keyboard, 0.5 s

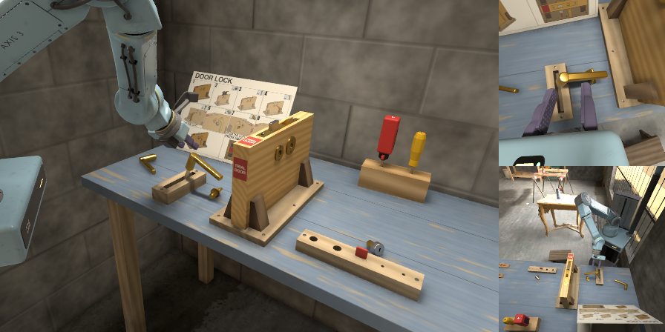R -131 323 809, 48 70 52, 82 -17 -54, 39. Base. Camera 486, 2 42 91, 100 -5 0

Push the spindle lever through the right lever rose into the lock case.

> a26 f32 w1 i15 e11 j6
